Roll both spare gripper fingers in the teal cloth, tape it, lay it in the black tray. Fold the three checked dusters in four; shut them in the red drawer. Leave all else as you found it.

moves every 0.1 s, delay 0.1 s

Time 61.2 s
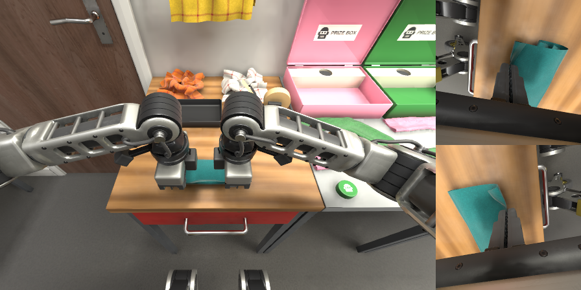C552 R508606305500600500500500400002e576570291 L477606304500600500500500600002e407561290 E500552

R500501494500498500500 L500501494500502500500
R500501492500497500500 L499501492500503500500
R500501491500497500500 L499501492500503500500
R500501491500497500500 L500501492500503500500
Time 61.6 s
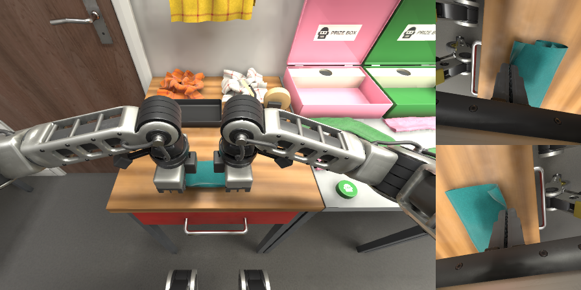C552 R508606302500600500503500400002e576571291 L477606302500600500502500600002e407561289 E500552

R500501491500497500500 L500501492
R500501492500497500500 L500501492500502500500
R500501492500497500500 L500501492499503500500
R500501492500497500500 L500501492499503500500
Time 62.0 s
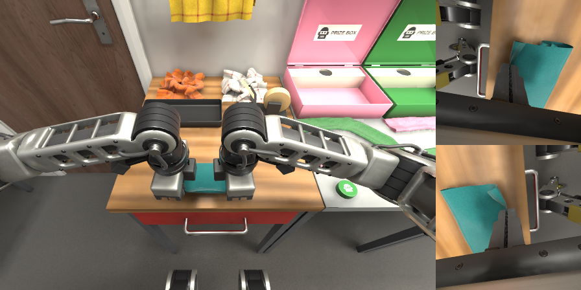C552 R508606299500600501507501400002e577571290 L477606299500600501506499600002e406562289 E500552

R500501492500497499500 L500501492500503500500
R500501491500497499500 L500501491500503500500
R500500491500497500500 L500500491500503500500
R500500491500497500500 L500500492500503500500
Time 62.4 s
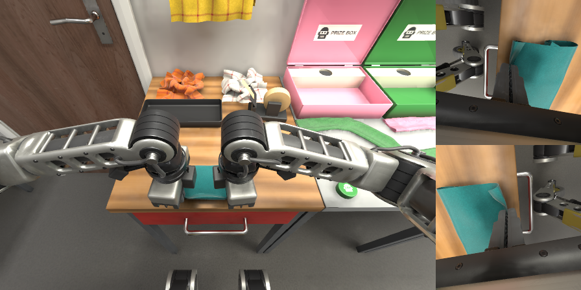C552 R508607295501600501512501401002e577572290 L477607295500600500510500599002e406563288 E500552

R500501491500497500500 L500501492500503500500
R500501491500497500500 L500501491500503500500
R501501491499498500500 L500500491500503500500
R500501491499497500500 L500500491500503500500
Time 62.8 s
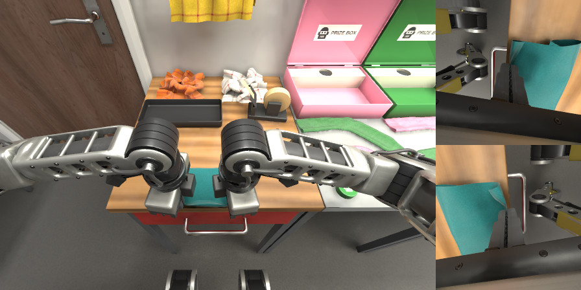C552 R508607291500600501516501401002e577573289 L477607291500600500515500599002e406563287 E500552

R500501491500497500500 L500501491500503500500
R500500494500498500500 L500501493
hold
hold
